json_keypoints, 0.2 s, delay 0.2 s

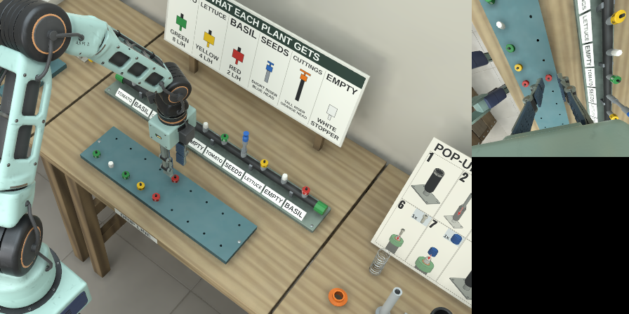R 474 12 76, 0 -1 -100, 100 1 0, 33. Base. Camera -144 -575 1290, 49 33 -81, 62 -78 6
{"arm": {"points": [474.3, 12.7, 195.7, 447.4, 11.8, 75.7, 500.8, 12.3, 75.6]}, "base": [0.0, 0.0, 0.000]}

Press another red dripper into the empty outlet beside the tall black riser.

{"arm": {"points": [468.6, 7.1, 186.6, 441.5, 6.0, 66.7, 495.0, 6.6, 66.5]}, "base": [-0.1, 0.0, 0.000]}
